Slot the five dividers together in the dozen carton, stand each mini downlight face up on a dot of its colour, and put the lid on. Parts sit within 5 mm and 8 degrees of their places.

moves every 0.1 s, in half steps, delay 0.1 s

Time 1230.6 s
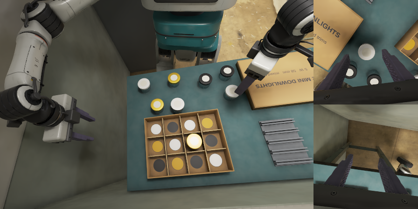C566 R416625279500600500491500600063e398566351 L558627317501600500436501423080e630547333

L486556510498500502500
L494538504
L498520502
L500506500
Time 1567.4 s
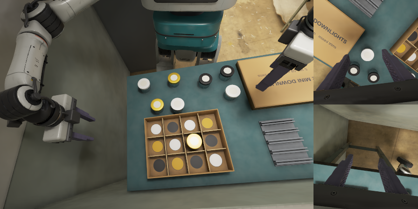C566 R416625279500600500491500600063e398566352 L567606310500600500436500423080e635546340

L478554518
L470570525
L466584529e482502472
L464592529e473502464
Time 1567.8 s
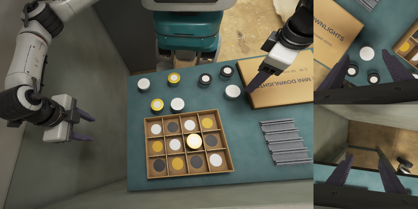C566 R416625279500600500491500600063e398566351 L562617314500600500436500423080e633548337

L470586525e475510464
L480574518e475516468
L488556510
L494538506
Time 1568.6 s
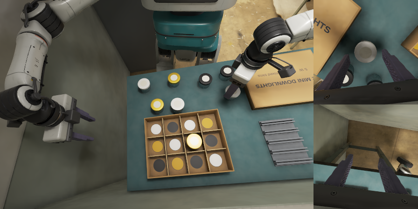C566 R416625279500600500491500600063e398566351 L555641320500600500436500423080e626551327

hold
L504484496
L510466490
L518446484
L524430480
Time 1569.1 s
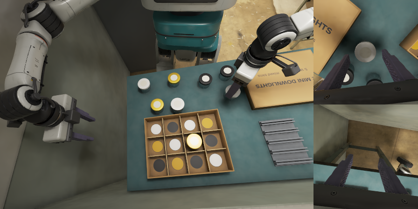C566 R416625279500600500491500600063e398566352 L556637319500600500436500423080e628550329

L530416477
L532406473e521482536
L530412475e512480528
L526424480
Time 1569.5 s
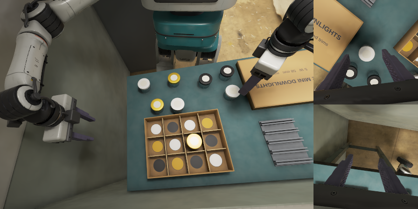C566 R416625279500600500491500600063e398566352 L562619314499600500436499423080e634548337

L520446486
L512464490
L506482494
hold
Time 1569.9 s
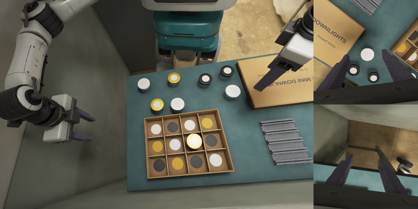C566 R416625279500600500491500600063e398566352 L566606311499600500436500423080e635546340

hold
hold
L492516506
L486534512
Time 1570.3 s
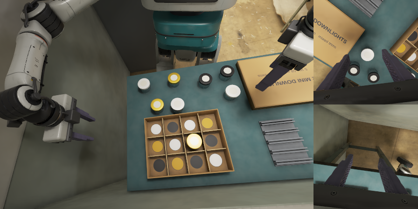C566 R416625279500600500491500600063e398566352 L566606310500600500436500423080e635546340

L478554518
L470570525
L466584529e477504470
L466592529e475502466
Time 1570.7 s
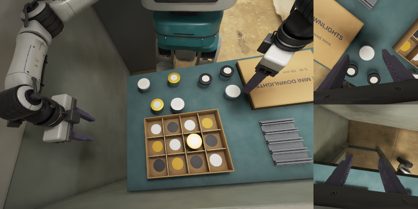C566 R416625279500600500491500600063e398566352 L561619315500600500436500423080e633547337

L472586524
L478574518
L488556510
L494538504
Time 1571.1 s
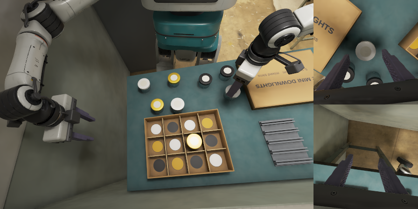C566 R416625279500600500491500600063e398566351 L555637320501600500436500423080e627549329

L498520500
L500506500
hold
hold
L504484496
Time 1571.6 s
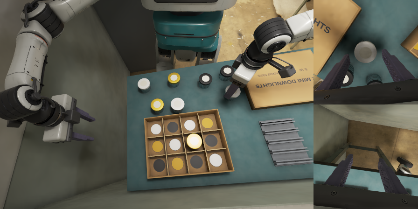C566 R416625279500600500491500600063e398566351 L555641320500600500436500423080e626551327

L510468490
L518448484
L524430480e525484536
L530414477e525482540
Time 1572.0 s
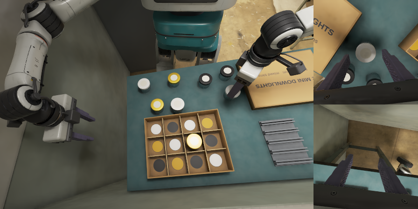C566 R416625279500600500491500600063e398566352 L557634318500600500436500423080e629550331

L532406475
L530412475
L526424478
L518444484
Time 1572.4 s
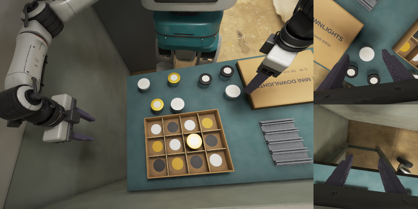C566 R416625279500600500491500600063e398566352 L563615313499600500436499423080e634547339

L512464490
L506482496
hold
hold
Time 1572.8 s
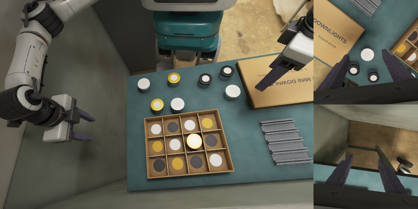C566 R416625279500600500491500600063e398566352 L566606310500600500436500423080e635546340

hold
L494516504
L486534510
L478554518e492498488
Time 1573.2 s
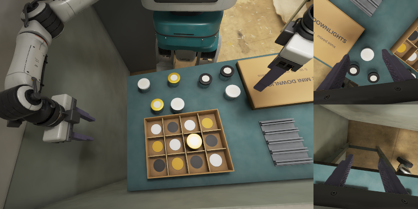C566 R416625279500600500491500600063e398566352 L565608311500600500436500423080e635546340

L470570525
L466584529
L466592529
L472586524
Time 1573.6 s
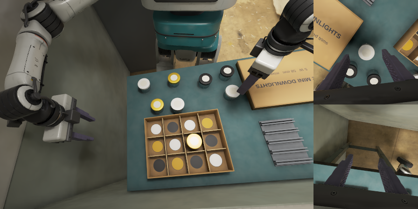C566 R416625279500600500491500600063e398566352 L559625316500600500436500423080e632547335

L478574518e475510468
L486556510
L494538504
L498520502
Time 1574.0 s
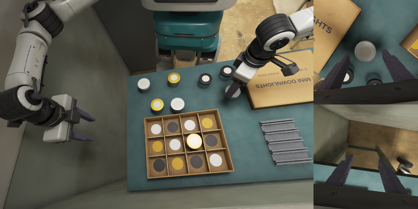C566 R416625279500600500491500600063e398566352 L555639320500600500436500423080e626549328

L500506500
hold
hold
L506484496
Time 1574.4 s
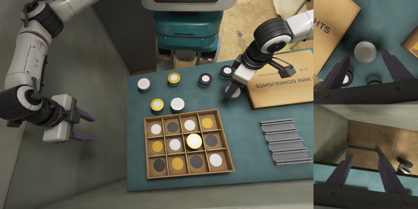C566 R416625279500600500491500600063e398566352 L555641320500600500436500423080e626551327

L510466490
L516446484
L524430482
L530414475e523486538
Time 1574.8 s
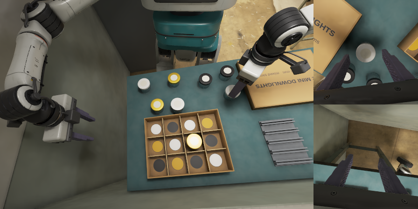C566 R416625279500600500491500600063e398566352 L558632317500600500436500423080e629549331

L532406473e521484536
L530412475e512484528
L526424480
L520444486
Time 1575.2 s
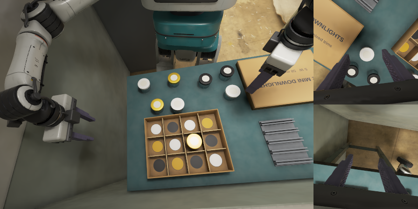C566 R416625279500600500491500600063e398566352 L564613312499600500436499423080e634547339

L512464490
L506484494
hold
L500500500
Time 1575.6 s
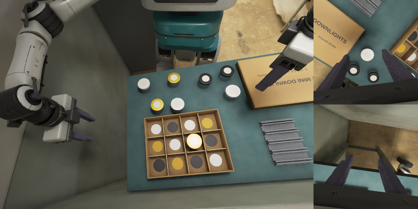C566 R416625279500600500491500600063e398566352 L566606310500600500436500423080e635546341

hold
L498502500
L494516504
L488532512
L478552518
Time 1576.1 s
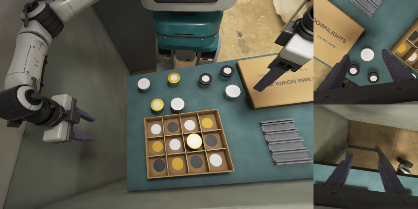C566 R416625279500600500491500600063e398566352 L565608311500600500436500423080e635546340

L470570525
L466584529500500500500e479502470
L464592529e473502462
L470586525e473508462
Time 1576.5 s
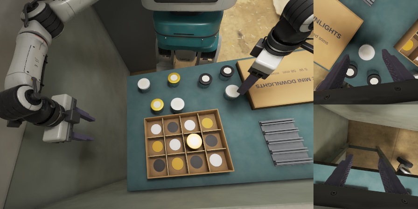C566 R416625279500600500491500600063e398566352 L559624316501600500436500423080e632547335

L480574518
L488556510
L494538506
L498520502
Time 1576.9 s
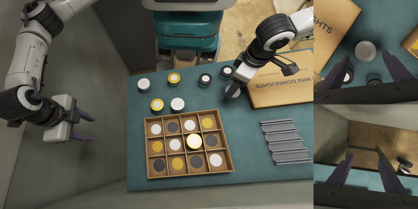C566 R416625279500600500491500600063e398566351 L555639320501600500436500423080e626549328

hold
Le504508502
hold
hold
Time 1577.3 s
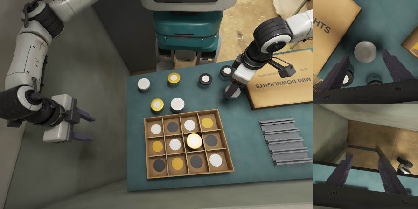C566 R416625279500600500491500600063e398566352 L555641320500600500436500423080e626551327

L504484494
L510466490
L518446486
L524430482
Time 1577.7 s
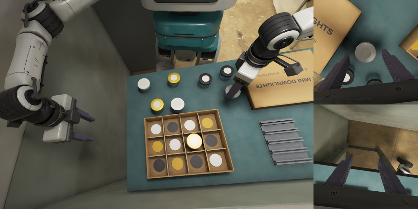C566 R416625279500600500491500600063e398566352 L556636319500600500436500423080e628551329

L530414475
L532406473
L530412475e510482526
L526426480
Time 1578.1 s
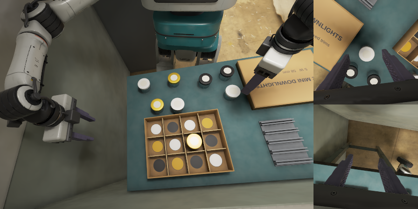C566 R416625279500600500491500600063e398566352 L563617313500600500436500423080e634549337

L518446484
L512464490
L506482494
L502494498
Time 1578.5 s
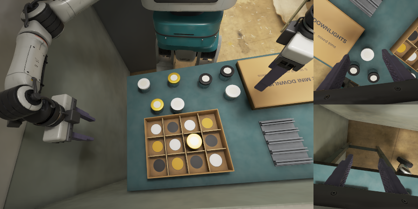C566 R416625279500600500491500600063e398566352 L566606310500600500436500423080e635547340

hold
hold
L494516504
L486534510
L478554518
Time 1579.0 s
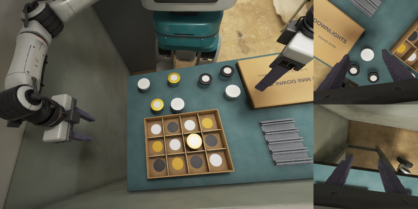C566 R416625279500600500491500600063e398566351 L566607311500600500436500423080e635546340

L470570525e488502480
L466584529e480502472
L467592531e473508464
L470586525e477514464
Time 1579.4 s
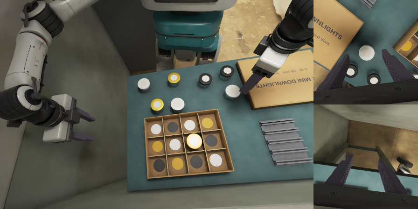C566 R416625279500600500491500600063e398566351 L560622315501600500436500423080e632547335

L478574516e477516468
L488556510e486514478
L494538506
L498520502
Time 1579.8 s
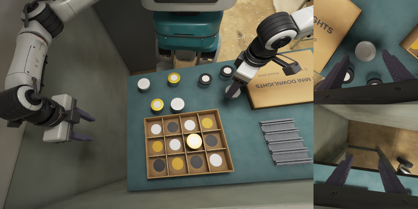C566 R416625279500600500491500600063e398566351 L555638320501600500436501423080e626550328

hold
hold
hold
hold
L504484494
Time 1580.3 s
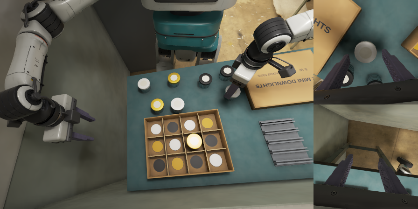C566 R416625279500600500491500600063e398566352 L555641320500600500436500423080e626551327

L510466490
L518448486
L524430482
L530414475
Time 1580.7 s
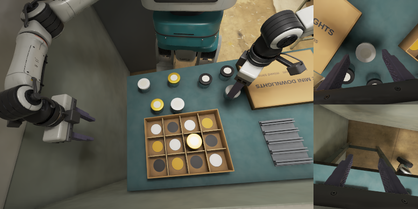C566 R416625279500600500491500600063e398566352 L557634318500600500436500423080e629550331

L532406473e521484536
L530412475e514484528
L526424480e508486520
L520444486
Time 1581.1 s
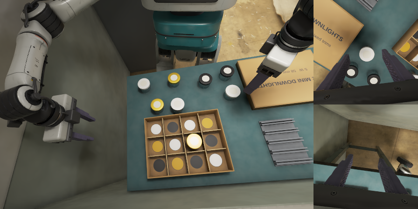C566 R416625279500600500491500600063e398566352 L563615313499600500436499423080e634548339

L512464490
L506482494
hold
hold
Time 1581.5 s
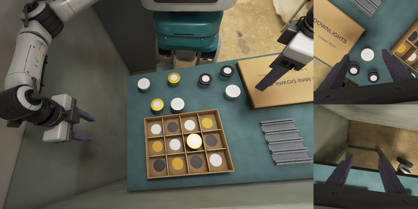C566 R416625279500600500491500600063e398566352 L566606310500600500436500423080e635546340

hold
L494516506
L486534512
L478554518
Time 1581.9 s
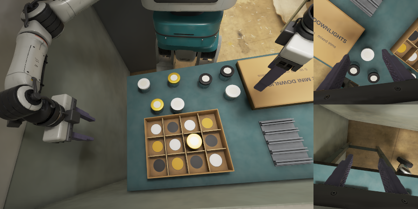C566 R416625279500600500491500600063e398566351 L566608311500600500436500423080e635546340

L470570525
L466586529e482502472
L464592529
L470586525
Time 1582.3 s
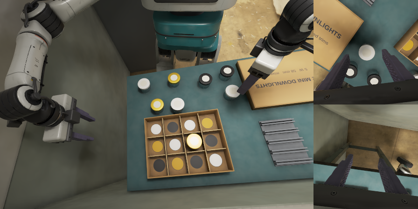C566 R416625279500600500491500600063e398566351 L559625316501600500436501423080e632547335

L478574518
L488556510
L494538504
L498520500
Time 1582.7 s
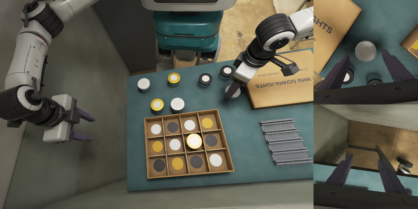C566 R416625279500600500491500600063e398566351 L555639320500600500436500423080e627550328

L500506500
hold
hold
L506484496
L512466490
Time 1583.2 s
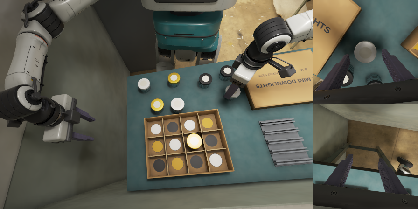C566 R416625279500600500491500600063e398566352 L555641320500600500436500423080e626551327

L518446484
L522430480e523482534
L528416478e525482538
L532406473e523486536
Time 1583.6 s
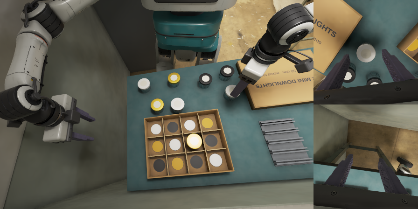C566 R416625279500600500491500600063e398566352 L558630317500600500436500423080e631549333

L530412475e514488528
L526426480e508490518
L520444486e502490510
L514464490
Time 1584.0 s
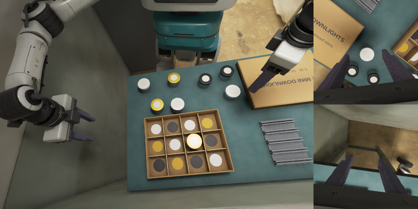C566 R416625279500600500491500600063e398566352 L565611312500600500436500423080e635547340

L506482494
hold
hold
hold
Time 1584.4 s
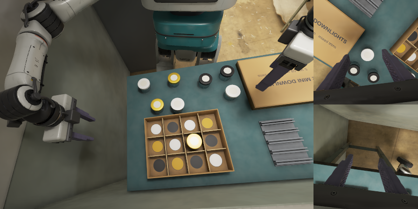C566 R416625279500600500491500600063e398566352 L566606310500600500436500423080e635546340

L494516506
L486534512
L478554518
L470570525
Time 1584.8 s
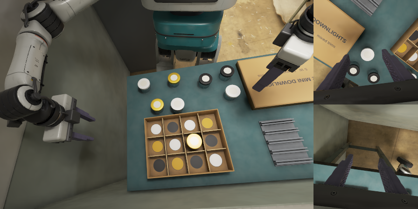C566 R416625279500600500491500600063e398566352 L565609311500600500436500423080e634546339

L466584529
L464592529e475504464
L470586525e473506464
L480574518e479512470
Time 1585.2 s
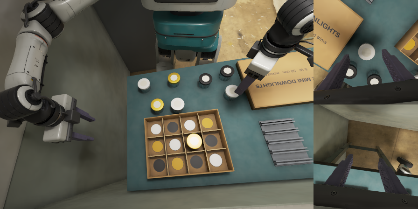C566 R416625279500600500491500600063e398566352 L558627317501600500436500423080e630548333

L488556510
L494538504
L498520500
hold
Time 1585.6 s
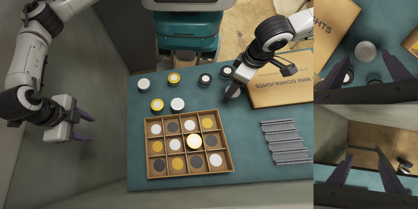C566 R416625279500600500491500600063e398566351 L555640320501600500436500423080e626550327

hold
hold
L504484496
L510466492
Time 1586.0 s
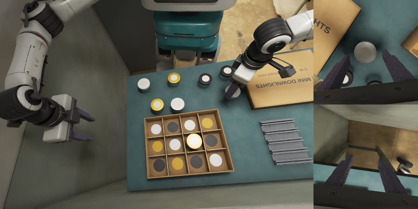C566 R416625279500600500491500600063e398566351 L555641320500600500436500423080e626551327

L518446486
L526430482
L530414475
L532406473e521482536
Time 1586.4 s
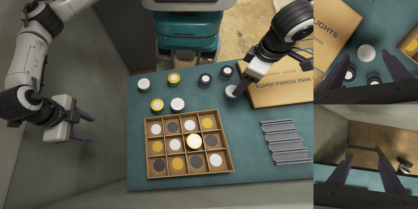C566 R416625279500600500491500600063e398566351 L559627316500600500436500423080e631549333

L528412476
L524426480
L520446484
L514464490
